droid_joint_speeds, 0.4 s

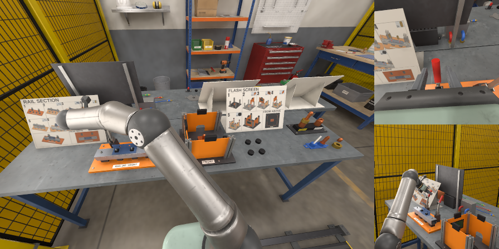R joints -39 44 23 68 110 -58 88, 600 495 214, 76 -3 -65, -3 -100 0, 42. Torso joints 460. Base. Camera 15 138 659, 74 -10 -67, -14 -99 0

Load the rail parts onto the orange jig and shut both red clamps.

[0.01, 0.03, 0.00, -0.04, 0.00, 0.02, -0.03, 0.61, 0.000, 0.000, 0.000, 0.000]
